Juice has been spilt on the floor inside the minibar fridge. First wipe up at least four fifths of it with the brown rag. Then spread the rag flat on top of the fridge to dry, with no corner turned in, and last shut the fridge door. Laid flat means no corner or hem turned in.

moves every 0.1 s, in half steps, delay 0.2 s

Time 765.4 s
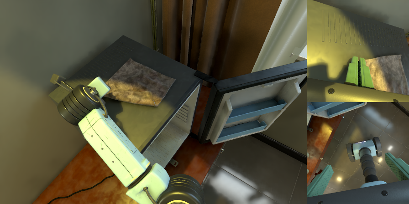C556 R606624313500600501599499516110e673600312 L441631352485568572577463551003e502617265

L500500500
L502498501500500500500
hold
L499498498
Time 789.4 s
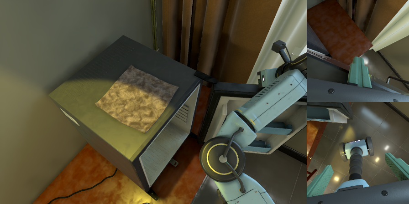C556 R638622310500600501599500517110e708590303 L580643359496585552600500507000e526620289

L482500418500506500500
L474500418500506500500
L463500421500506500500
L453500424500506500500e440500439
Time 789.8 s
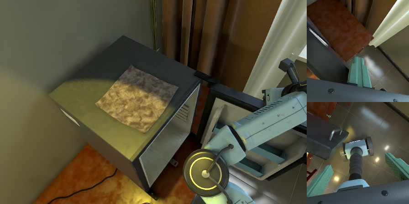C556 R638622310500600501599500517110e708590303 L578643342499585553600500502000e517621282

L442500429500506500500
L435500434499506498500
L423500442499506498500
L417500452500504500500
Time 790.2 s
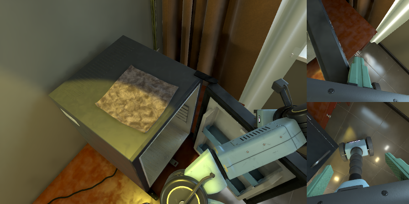C556 R638622310500600501599500517110e708590303 L568643326501585553600500497000e504622269

L420500465
L426500478
L433500489498500501500
L436500494
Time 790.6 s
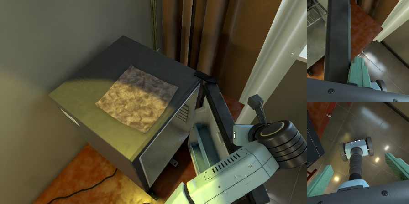C556 R638622310500600501599500517110e708590303 L551643317503584554600500495000e493626251

L442500499
L447502502
L452500505
L458500505
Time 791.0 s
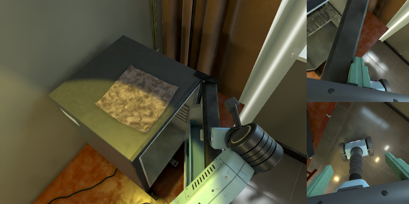C556 R638622310500600501599500517110e708590303 L539643316503585553600500495000e489629239

L461500508
L463500510
L464500512
L464500512
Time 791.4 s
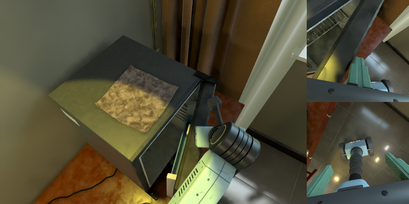C556 R638622310500600501599500517110e708590303 L530643317503585553600500494000e488631234

L470500510
L477500508
L487500506
hold
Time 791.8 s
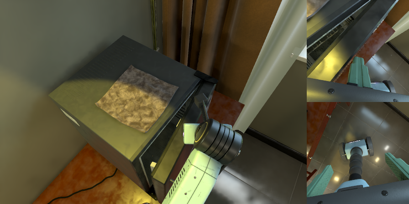C556 R638622310500600501599500517110e708590303 L522643319503584553600500495000e487631232

hold
hold
hold
L498500501
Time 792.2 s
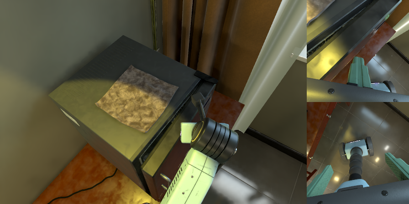C556 R638622310500600501599500517110e708590303 L521643320503584553600500495000e487631232

L497500503
L493500504
L491500506
L491500506
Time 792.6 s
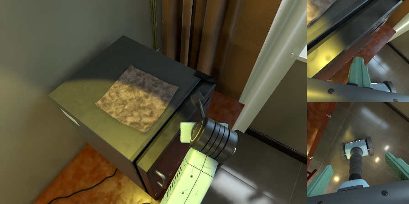C556 R638622310500600501599500517110e708590303 L520643320503584553600500495000e487631232

L491500506
L491500506
L491500504
L491500504
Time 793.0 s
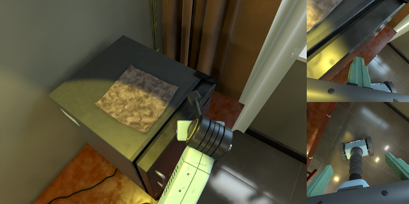C556 R638622310500600501599500517110e708590303 L518643322503584553600500495000e487631232

L489500507
L489500507
L489500507
L486500510501500502500
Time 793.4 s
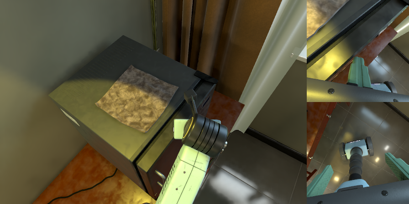C556 R638622310500600501599500517110e708590303 L517643323503585553600500494000e488632233

L497502503500500500500
hold
hold
L497502503501498502500
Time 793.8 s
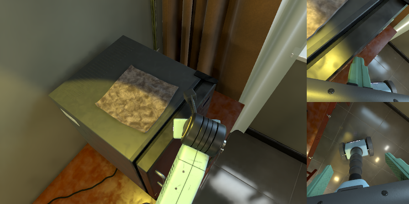C556 R638622310500600501599500517110e708590303 L517643323504585553600499494000e488632233

hold
hold
L509498494501498502500
L521494484
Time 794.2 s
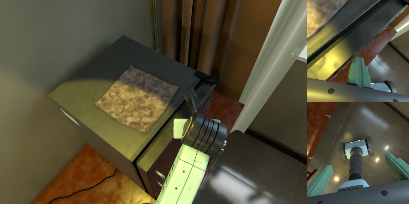C556 R638622310500600501599500517110e708590303 L517643323504585553600499494000e488632233

L535488474
L541486468501498502514
L539482469501498502512
L536478472500500500532
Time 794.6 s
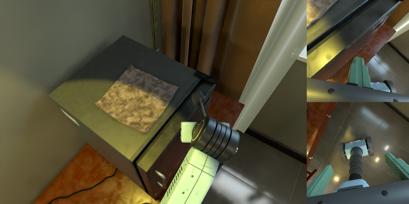C556 R638622310500600501599500517110e708590303 L522641319502585553600500495000e488631233

L531476477
L526474481500500500534
L525470483
L523470484500500500530
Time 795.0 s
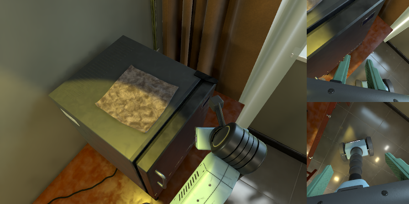C556 R638622310500600501599500517110e708590303 L529637313501585553600501496039e488629233

L523470484
L521472484499500498521
L517476485
L513480488
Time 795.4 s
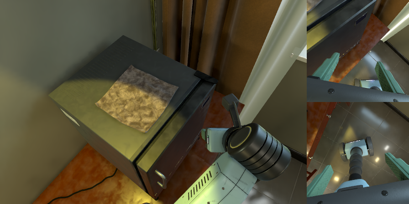C556 R638622310500600501599500517110e708590303 L534630309501584554600501496083e489627237

hold
L502496499
hold
hold
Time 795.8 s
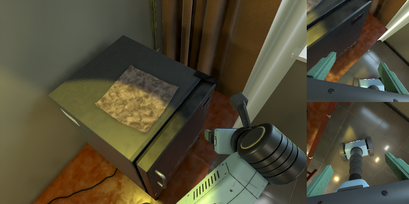C556 R638622310500600501599500517110e708590303 L536627307502585553600501496089e489625239

hold
hold
hold
hold
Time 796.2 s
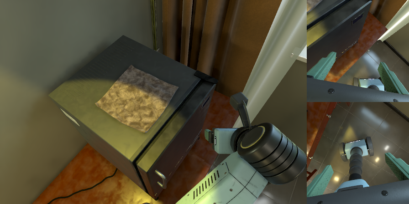C556 R638622310500600501599500517110e708590303 L536627307502585553600501496089e489625239

hold
hold
hold
hold
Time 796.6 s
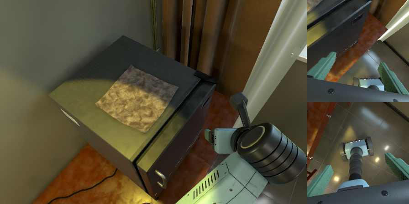C556 R638622310500600501599500517110e708590303 L536627307502585553600501496089e489625239

hold
hold
hold
hold
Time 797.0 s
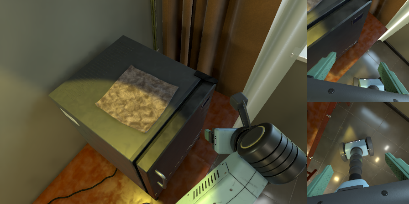C556 R638622310500600501599500517110e708590303 L536627307502585553600501496089e489625239

hold
hold
hold
hold
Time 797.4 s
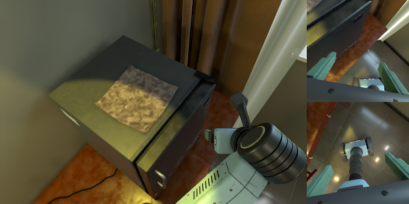C556 R638622310500600501599500517110e708590303 L536627307502585553600501496089e489625239

done
